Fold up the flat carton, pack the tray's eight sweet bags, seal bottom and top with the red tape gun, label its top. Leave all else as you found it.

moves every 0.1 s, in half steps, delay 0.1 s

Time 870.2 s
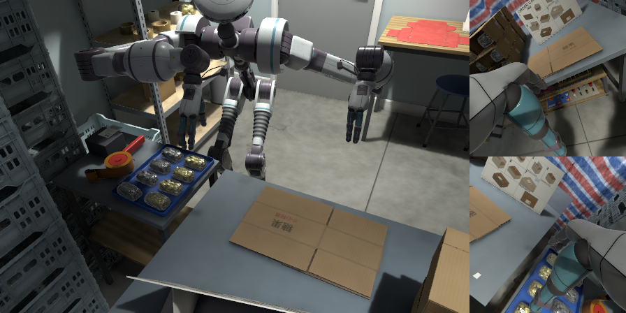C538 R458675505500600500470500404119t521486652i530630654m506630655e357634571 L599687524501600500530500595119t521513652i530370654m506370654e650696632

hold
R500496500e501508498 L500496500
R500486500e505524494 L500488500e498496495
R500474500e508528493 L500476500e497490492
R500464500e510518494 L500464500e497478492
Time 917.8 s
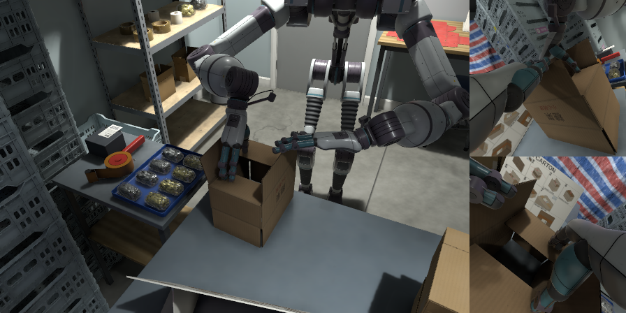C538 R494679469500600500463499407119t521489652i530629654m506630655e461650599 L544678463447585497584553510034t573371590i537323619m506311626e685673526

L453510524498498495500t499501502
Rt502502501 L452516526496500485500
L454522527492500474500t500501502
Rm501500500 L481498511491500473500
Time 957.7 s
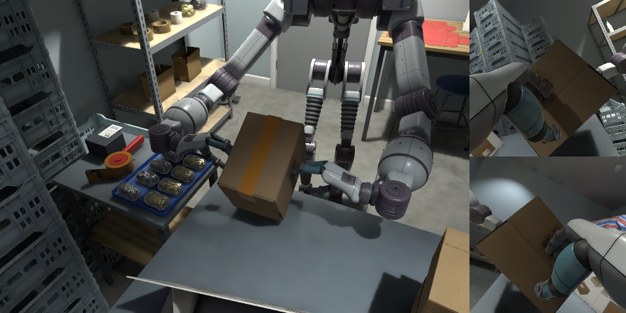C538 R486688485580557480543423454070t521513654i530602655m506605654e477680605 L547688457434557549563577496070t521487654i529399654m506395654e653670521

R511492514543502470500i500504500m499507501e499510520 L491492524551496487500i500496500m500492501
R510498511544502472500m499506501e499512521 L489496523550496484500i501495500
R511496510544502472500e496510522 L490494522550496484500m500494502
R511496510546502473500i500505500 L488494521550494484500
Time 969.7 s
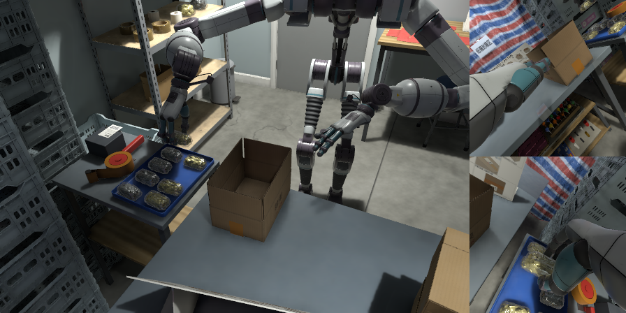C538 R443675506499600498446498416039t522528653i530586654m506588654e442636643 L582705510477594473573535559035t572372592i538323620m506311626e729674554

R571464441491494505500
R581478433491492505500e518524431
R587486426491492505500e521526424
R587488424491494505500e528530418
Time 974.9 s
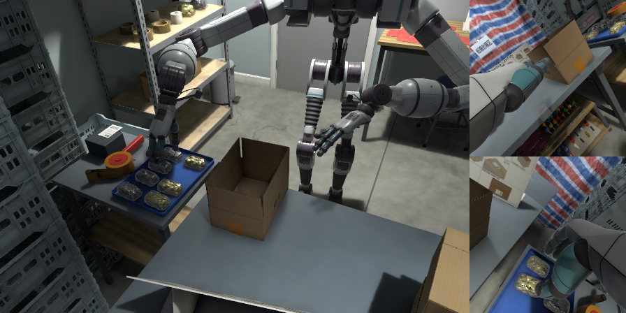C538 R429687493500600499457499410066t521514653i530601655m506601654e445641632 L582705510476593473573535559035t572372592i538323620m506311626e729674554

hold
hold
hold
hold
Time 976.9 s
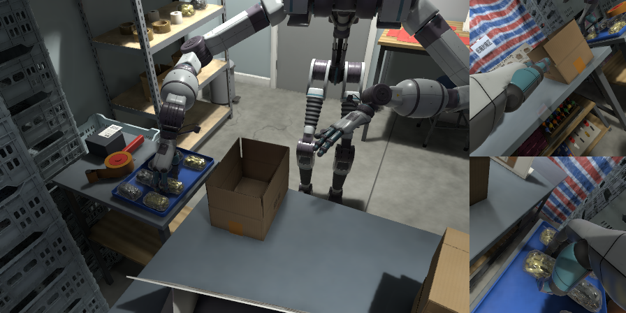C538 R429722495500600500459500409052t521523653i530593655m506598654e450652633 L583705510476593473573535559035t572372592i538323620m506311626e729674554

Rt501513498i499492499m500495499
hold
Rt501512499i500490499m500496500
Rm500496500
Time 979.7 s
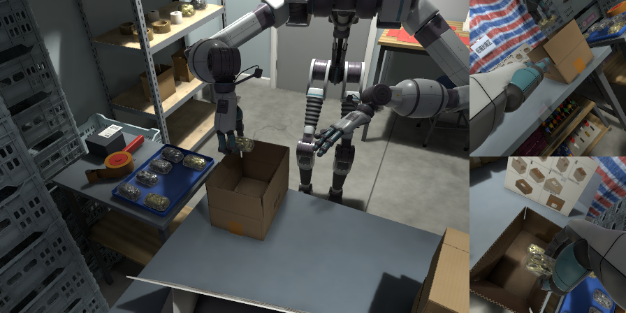C538 R497666478522594527466534412040t521529652i529589654m506590654e461641591 L582705510477594473573535559035t572372592i538323620m506311626e729674554

R564494482507498495500e532502457
R520496494e511498487
Rt502511498i500490498m500496499
hold
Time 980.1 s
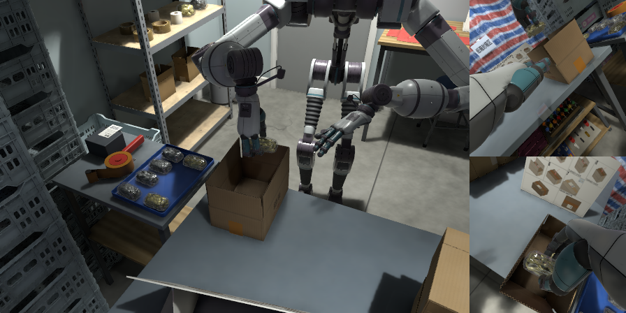C538 R512664474525591533469540414039t521529652i529589654m506590654e468641581 L583705509476593473573535559035t572372592i538323620m506311626e729674554

hold
hold
hold
R501498498
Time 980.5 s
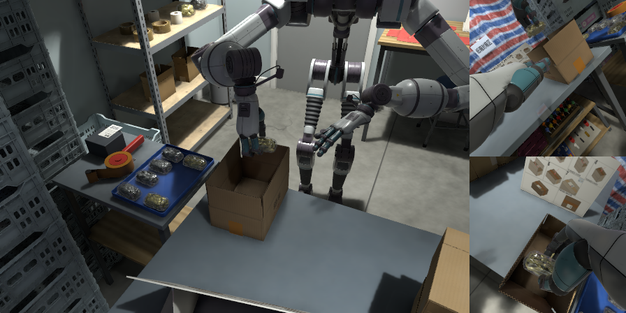C538 R512664474526591533469540414039t522529652i530588654m506589653e468641582 L583705510477594473573535559035t572372592i538323620m506311626e729674554

hold
hold
hold
R503550504
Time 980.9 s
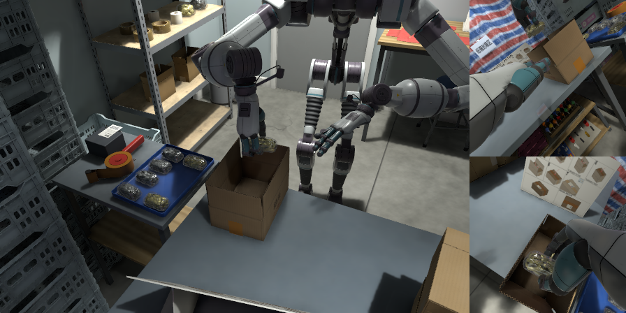C538 R512664474526591533469540414039t522529652i530588654m506589653e468641581 L582705510477594473573535559035t572372592i538323620m506311626e729674554

R506598505
R505622507
R504614506
R505616507e503544526
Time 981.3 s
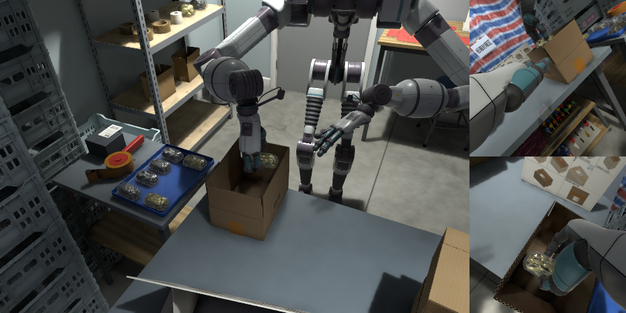C538 R513687475525591533469540414039t522529652i530588654m506589653e469652586 L582705510477594473573535559035t572372592i538323620m506311626e729674554

R507614508e506542525
R512612517498502499500e506546529
R519604525t500509499i500493499m500498500e507544532
R517578524t500503500i500498500m500499500e504534524
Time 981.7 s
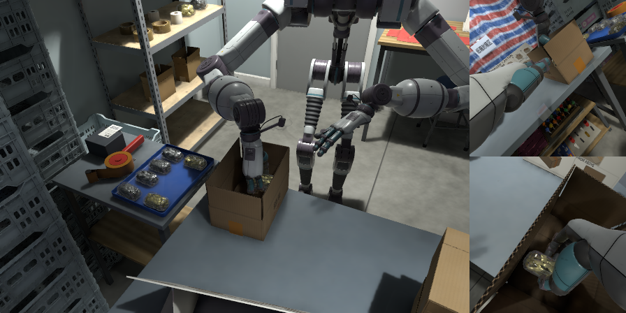C538 R516711478526591533469540414039t521529652i530588654m506589653e471661592 L583705510477594474573535559035t572372592i538323620m506311626e729674554

R514546518500500500500t500499500i500501500m500501500
R511534514
R508526511i500501500m500501500
R504516506t500500499m500501500
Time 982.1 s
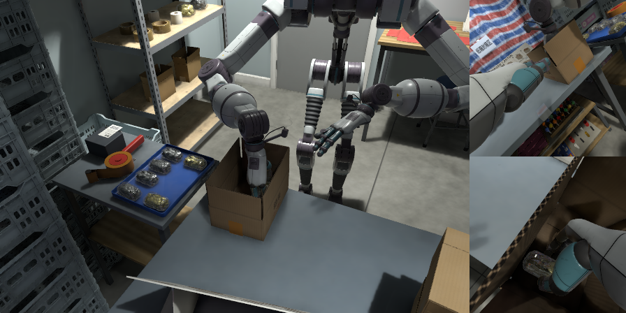C538 R518720481526591533469540414044t521526653i530590654m506591654e471665595 L583705510476593473573535559035t572372592i538323620m506311626e729674554

R501506503t500498500i500503500m500503500
Rt500494500i500507500m500508500
R499496497t500488501i500512500m500514501
R489466486i500512500m500515501
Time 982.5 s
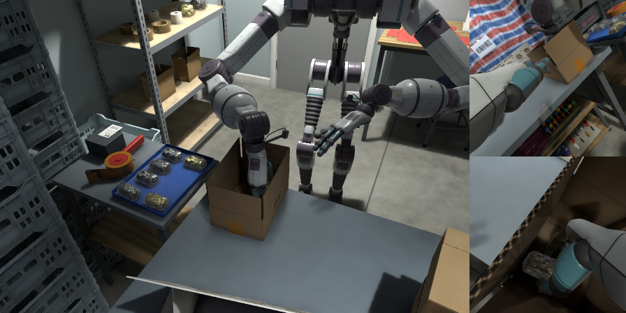C538 R518720482526591533469540414056t521520653i530596655m506596653e471665595 L583705510476593473573535559035t572372592i538323620m506311626e729674554

R480430473t500495500m500513501
R478406472i500501500m500502500
R484398479i500498500m500496500e491454473
R491388487m500494500e488450474
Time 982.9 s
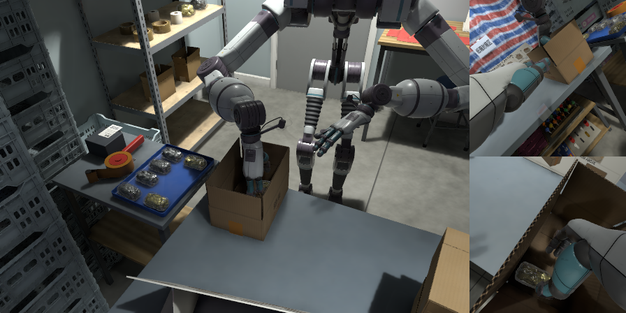C538 R514702476526591533469540414069t521515653i530603655m506606654e470658590 L582705510477594473573535559035t572372592i538323620m506311626e729674554

R495380493e489450477
R496378498e492450476
R493382501e491450478
R475404510499500502500e483458498
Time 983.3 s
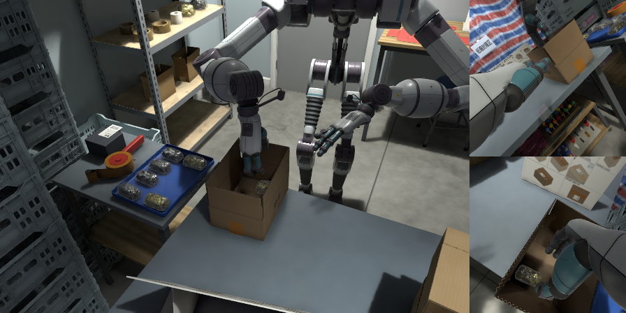C538 R513676476526591532469540414067t521515653i530602655m506602654e467647585 L583705510477594473573535559035t572372592i538323620m506311626e729674554

R451432523496502505500
R421462540493504505500
R398490551492504507500
R389500555491504509500
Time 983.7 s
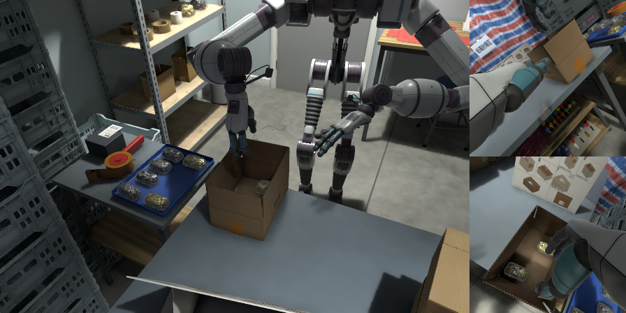C538 R497666483522594527465534413067t521515653i530602655m506602654e459642596 L583705510476594474573535559035t572372592i538323620m506311626e729674554

R391500556491504509500e447484592
R394508555491504509500e451482596
R394514555491506509500
R394522555491504509500
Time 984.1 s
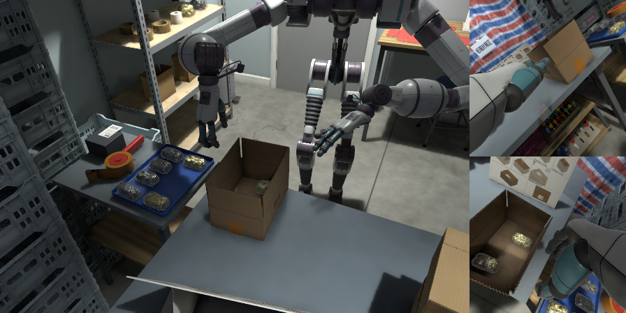C538 R473668495516597519460524412067t521515653i530602655m506602654e449639617 L583705510476593473573535559035t572372592i538323620m506311626e729674554

R396532554489504508500
R397534553489504508500
R394534554491506509500e477478593
R394534554491506509500e480470588
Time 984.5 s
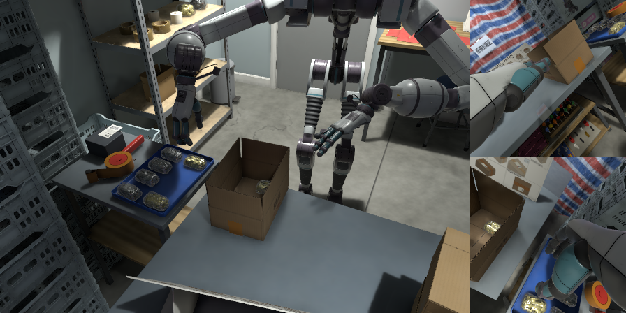C538 R449675507510599512455515412067t521515653i530602655m506602654e443636637 L582705510476593474573535559035t572372592i538323620m506311626e729674554

R397534553489504508500e484468588
R397534553489504508500e489468583
R394536554489506508500e491466573
R394538554489506508500
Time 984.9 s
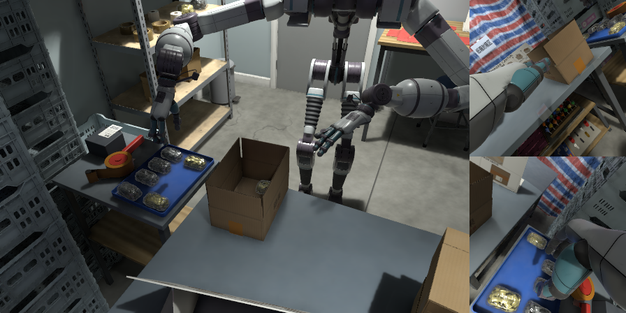C538 R426683518504600504452506413067t521515653i530602655m506602654e440629655 L583705510476593474573535559035t572372592i538323620m506311626e729674554

R403534549491504509500
R441520531495502506500
hold
R500500500499500502500
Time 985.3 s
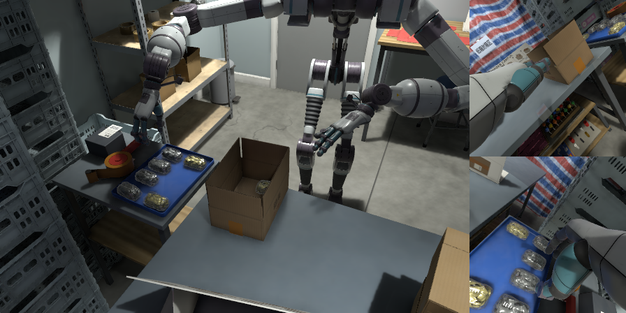C538 R412688526501600500450500413067t521515653i530602655m506602654e440625662 L582705510476593473573535559035t572372592i538323620m506311626e729674554

hold
hold
hold
hold
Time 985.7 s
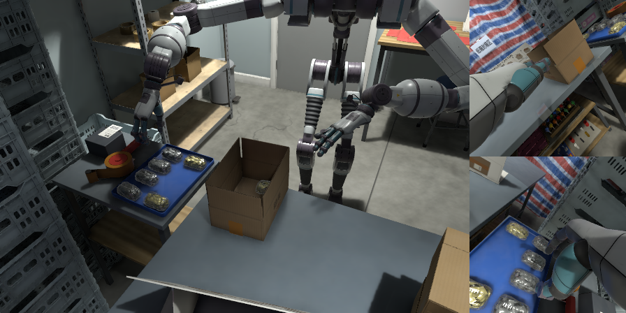C538 R413688525500600500450500413067t521515653i530602655m506602654e440624663 L582705510476594473573535559035t572372592i538323620m506311626e729674554

hold
R500500500
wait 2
R496544500500498500500t500503500i500496500m500497500
R495588497500496500500t500502500i500499500m500499500
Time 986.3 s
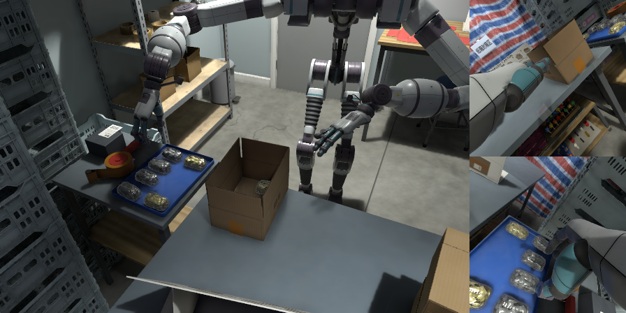C538 R412691525500600500451499413066t521515653i530601655m506601654e440625662 L583705510476593473573535559035t572372592i538323620m506311626e729674554

R495608496500496500500t501507500i500496500m500498500
R494600495500496500500t500502500m500498500
R496586498t500502500
R501568503t500507500i500494500m500496500
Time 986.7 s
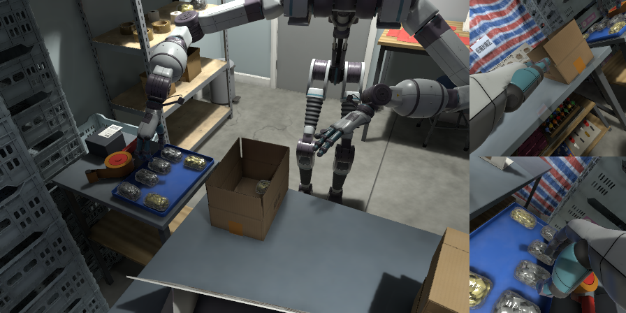C538 R411713525500600500453500412058t522519653i530597655m506599654e442634659 L582705510477594473573535559035t572372592i538323620m506311626e729674554

R502544505t500499500i500499500m501500500
R504530506t500498500i500501500m500499500e501498503
R503524504e500498500
R500520500t500501500i500498500m500498500e503506499
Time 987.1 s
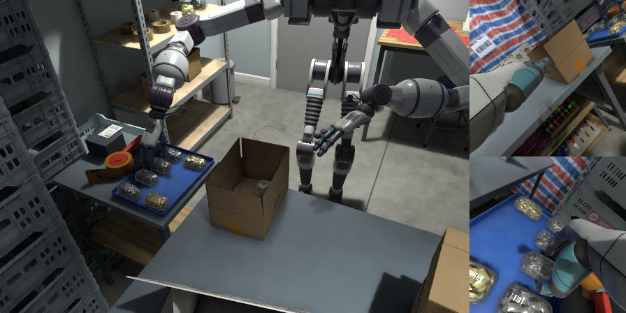C538 R412720526500600500453500412057t521519653i530596655m506597654e442636659 L583705510476593473573535559035t572372592i538323620m506311626e729674554

R502518501500498500500t500506500i500493500m500495500
Rt500509500i500490500m500492500
Rt500510500i500495500m500490500
Rt500502500i500499500m500501500
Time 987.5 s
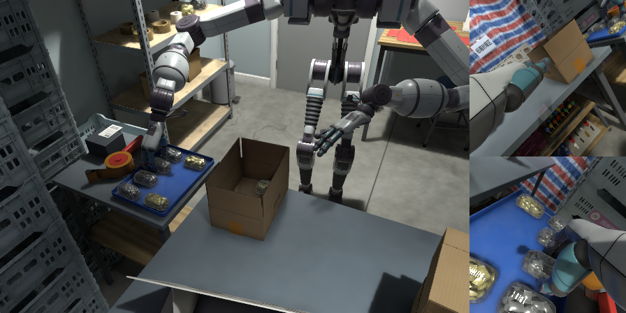C538 R412722526500600500454500411048t521523653i530591655m506591655e443637659 L583705510477594473573535559035t572372592i538323620m506311626e729674554

Rt501507499i500496499m500501499
Rt501512497i500492498m500499498
Rt501512498m500497499
Rt501513498i500489498m500495499
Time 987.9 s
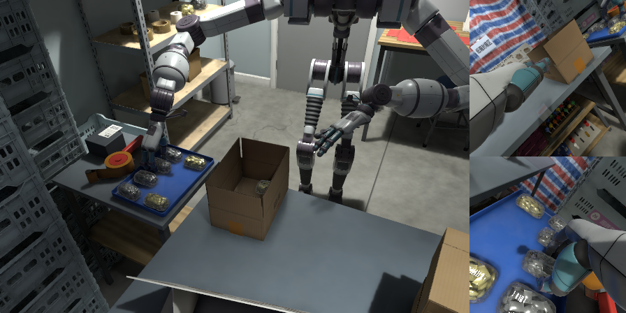C538 R412722526500600500454500411044t522526653i530590654m506591654e443637659 L582705510477594473573535559035t572372592i538323620m506311626e729674554

hold
R500494500t501512498m500495499
R500466500t501512498
R500432500
R499398502t501513498i499491499
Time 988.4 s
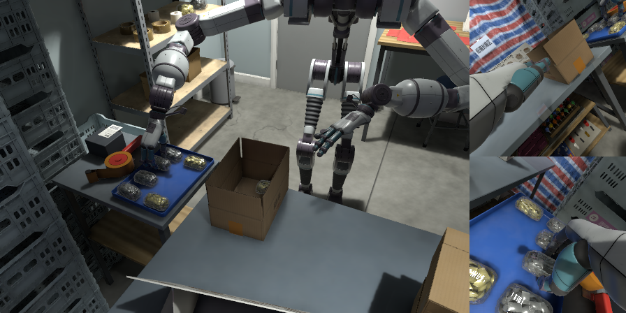C538 R411715526500600500454499411041t522527653i530588654m506589654e442633660 L582705510477594473573535559035t572372592i538323620m506311626e729674554

R502380501
R503372499t501513498i500490498m500496500
R508380497
R519394487
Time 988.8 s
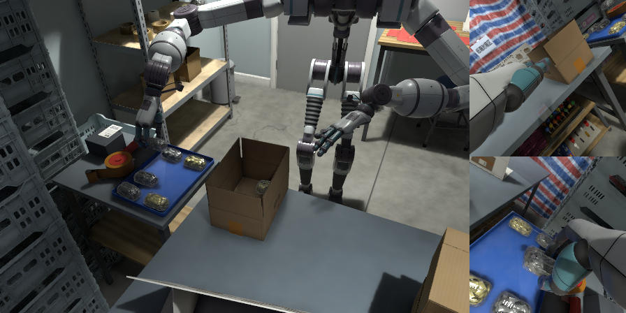C538 R412688525499600499454499411039t521528653i530587654m506588654e440624663 L583705510476593473573535559035t572372592i538323620m506311626e729674554

R535410479
R551428469504500497500
R566446459506498496500e500516453
R586464446506496496500
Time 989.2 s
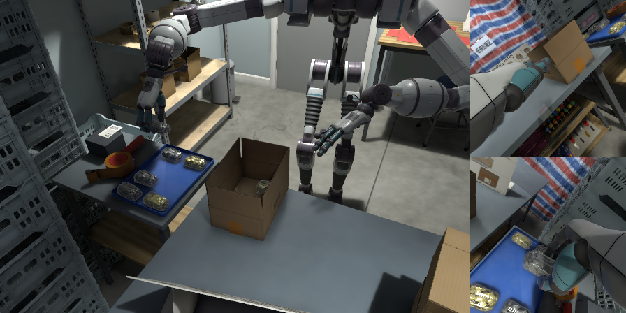C538 R423672519501600501454502411039t521528653i530587654m506588654e440625657 L582705510477594473573535559035t572372592i538323620m506311626e729674554

R598478439505496498500
R605488435507496499500
R610490433508496497500
R610490433506498496500e521532401
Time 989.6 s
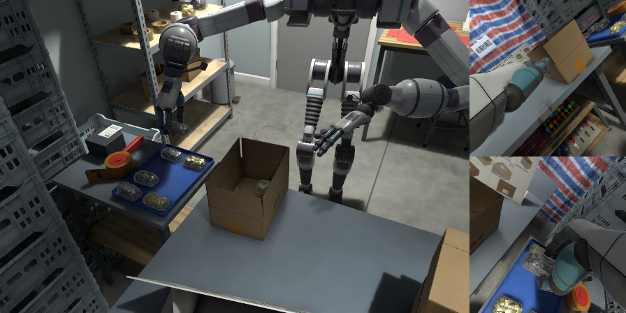C538 R446668505503600506457507410039t521528653i530587654m506588654e442634639 L582705510477594473573535559035t572372592i538323620m506311626e729674554

R610490433506498496500e525526401
R608490432505496498500e531524399
R610492433505496498500e536522397
R609490435505496498500e540518397
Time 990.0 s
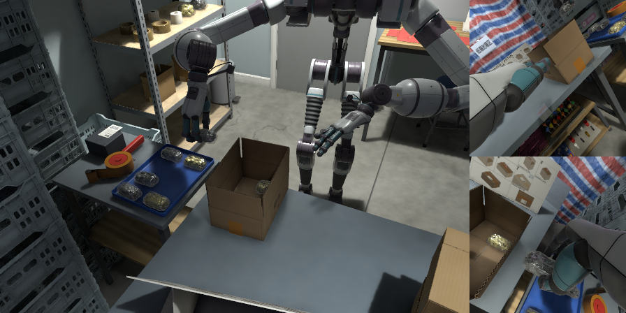C538 R470666491505599510459511410039t521528653i530587654m506588654e449640617 L582705510477594473573535559035t572372592i538323620m506311626e729674554

R609490435506496496500e546514396
R608490432506496496500e551512398
R601492438505496498500e552504405
R563492461
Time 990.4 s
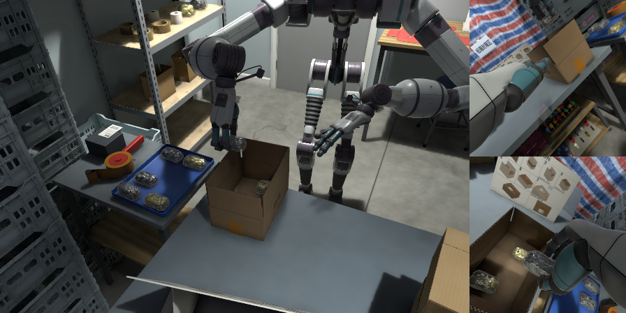C538 R493664476507599516462517409039t521528653i530587654m506588654e460642595 L582705510477594473573535559035t572372592i538323620m506311626e729674554

R521496488
hold
hold
hold
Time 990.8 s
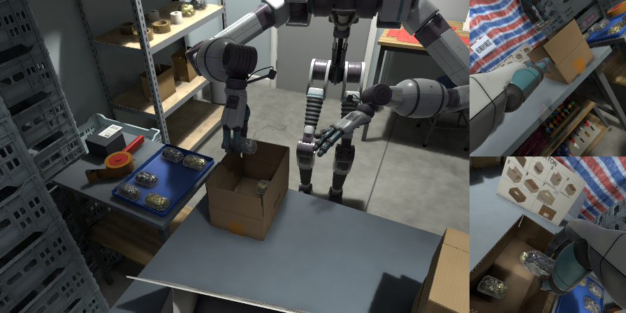C538 R496664475506599515462517409039t521528653i530587654m506588654e461642592 L582705510477594473573535559035t572372592i538323620m506311626e729674554

hold
R501500498
R501500498
hold
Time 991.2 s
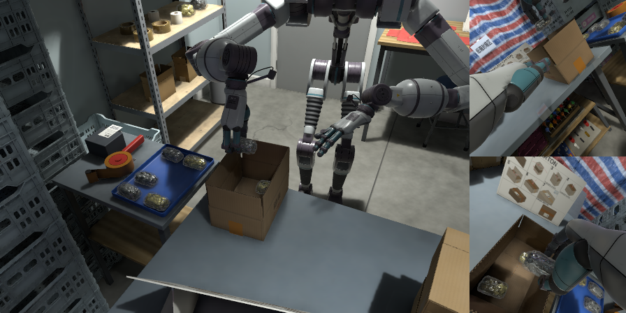C538 R496664475506599515462517409039t521528653i530587654m506588654e461642592 L583705510476594473573535559035t572372592i538323620m506311626e729674554

hold
hold
hold
R501548503
R501596503
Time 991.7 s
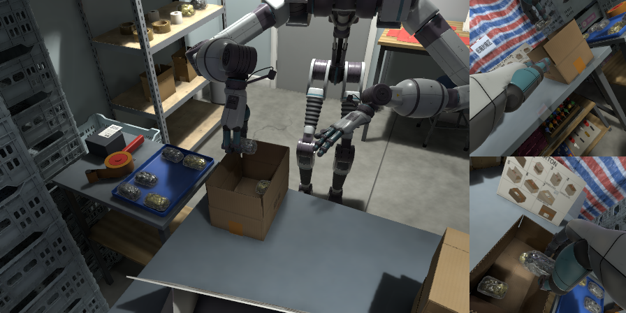C538 R496667475506599515462516409039t521528653i530587654m506588654e461643593 L583705510476593473573535559035t572372592i538323620m506311626e729674554

R500620504
R499614502e504540524
R501614503e505538522
R502612505e508542520
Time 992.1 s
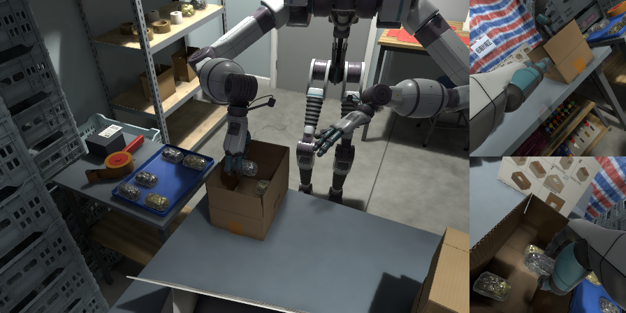C538 R496693475506599516462517409039t521528653i530587654m506588654e463653598 L582705510477594473573535559035t572372592i538323620m506311626e729674554

R505612509e511544523
R506606512t501509498i499493499m500498499e511540523
R504578511t500503500i500498500m500499500e507528517
R505550509t500499500i500501500m500501500
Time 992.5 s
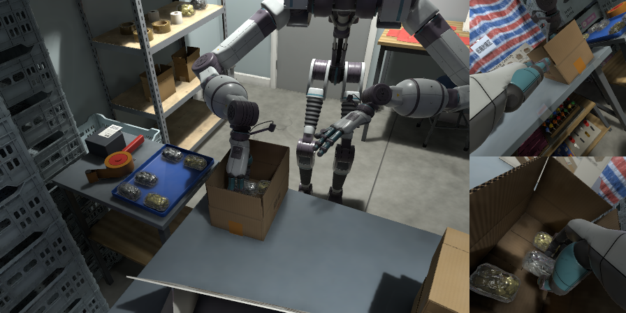C538 R497715477506599516462517409040t521528653i530588655m506588654e465661602 L582705510477594474573535559035t572372592i538323620m506311626e729674554

R504534506
R502528505i500501500m500501500
R500518504t500500499m500501500
R499508502t500498500i500502500m500503500
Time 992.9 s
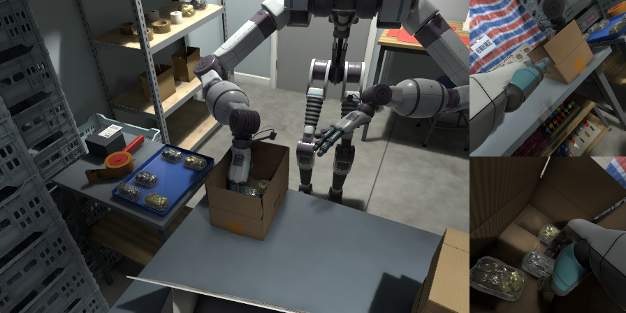C538 R498721478506599516462517409044t521525653i530590655m506590655e466664604 L583705510476593473573535559035t572372592i538323620m506311626e729674554

Rt500494500i500506500m500507500
R500492500t500490500i500511499m500510500
R496458494t500491500i500510500m500509500
R494422488i500506500m500505500
